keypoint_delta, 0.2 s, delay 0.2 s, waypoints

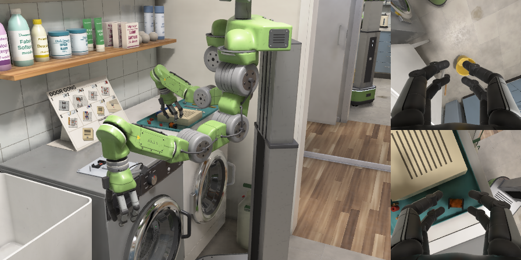R -113 653 2037, 26 94 23, 67 0 -75, 48, tips 18 -32 147, 18 32 146, -18 32 146, -18 -32 146. L -204 623 1002, 5 100 -6, 61 -8 -79, 24, tips 18 20 147, 18 -20 147, -18 -20 146, -18 20 146. Base. Camera 1573, 0 34 94, 100 0 0

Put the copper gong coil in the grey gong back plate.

R505527506503500503503500491t500500500i500500500m500500500r500499500 L499501499499500504504499497t500500500i500500500m500500500r500500500 B501500500
